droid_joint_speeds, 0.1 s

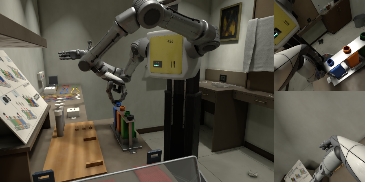R joints -28 45 55 114 -79 43 -122, 411 -560 375, 76 65 -4, 65 -76 -9, 104, tips 9 -10 133, 25 112 135, 7 113 135, -11 113 131. L joints 110 10 -119 76 -34 82 25, 446 -76 140, 0 -1 -100, 83 -55 0, 17, tips 16 -34 134, 26 -65 135, 6 -69 135, -12 -47 60. Torso joints 722. Base. Camera 1033 572 361, -74 -65 -20, -66 75 -1

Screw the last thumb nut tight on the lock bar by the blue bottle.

[0.00, -0.02, -0.01, 0.01, -0.01, 0.00, -0.02, 0.00, 0.000, 0.000, 0.000, 0.000, 0.000, 0.000, 0.000, 0.000, 0.000, 0.000, 0.000, 0.000, 0.27, -0.24, 0.11, 0.22, -0.91, 0.09, -1.19, 0.98, 0.000, 0.015, 0.010, 0.000, 0.000, 0.000, 0.000, 0.000, 0.000, 0.000, 0.000, 0.000, 0.010, 0.000, 0.000, 0.00]
